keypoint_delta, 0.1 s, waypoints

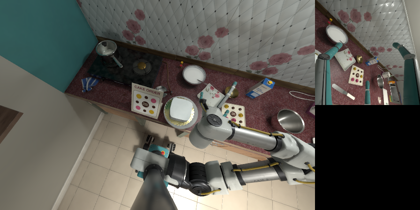R 335 548 257, 58 37 73, 80 -43 -42, 175, tips 0 -96 200, 83 48 200, -83 48 200. Base. Camera 961, 0 93 36, 100 0 0

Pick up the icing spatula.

R504500498498500500499502500 B490458500
